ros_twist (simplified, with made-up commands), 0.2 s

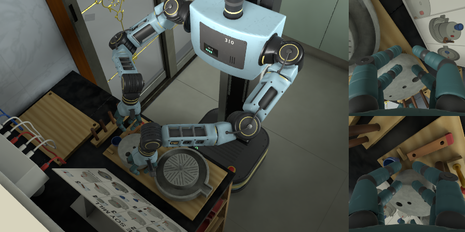R 493 -190 904, 29 -9 -95, -79 53 -29, 16, tips 19 -16 131, 19 16 131, -19 16 131, -19 -16 131. L 602 -24 905, 20 -23 -95, 80 -53 30, 15, tips 19 16 131, 19 -16 131, -19 -15 131, -19 16 131. Base. Camera 891 457 1996, -41 -39 -83, -61 79 -8

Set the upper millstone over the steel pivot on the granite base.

right_twist: {linear: {x: 0.004, y: 0.003, z: -0.082}, angular: {x: -0.01, y: 0.05, z: 0.04}}
right_gripper: {position: 0.016}
right_thumb: {thumb_x: 0.000, thumb_y: 0.000, thumb_z: 0.000}
right_index: {index_x: 0.000, index_y: 0.000, index_z: 0.000}
right_middle: {middle_x: 0.000, middle_y: 0.000, middle_z: 0.000}
right_ring: {ring_x: 0.000, ring_y: 0.000, ring_z: 0.000}
left_twist: {linear: {x: 0.000, y: 0.001, z: -0.086}, angular: {x: -0.01, y: 0.04, z: -0.01}}
left_gripper: {position: 0.015}
left_thumb: {thumb_x: 0.000, thumb_y: 0.000, thumb_z: 0.000}
left_index: {index_x: 0.000, index_y: 0.000, index_z: 0.000}
left_middle: {middle_x: 0.000, middle_y: 0.000, middle_z: 0.000}
left_ring: {ring_x: 0.000, ring_y: 0.000, ring_z: 0.000}
cmd_vel: {linear: {x: 0.000, y: 0.000}, angular: {z: 0.00}}
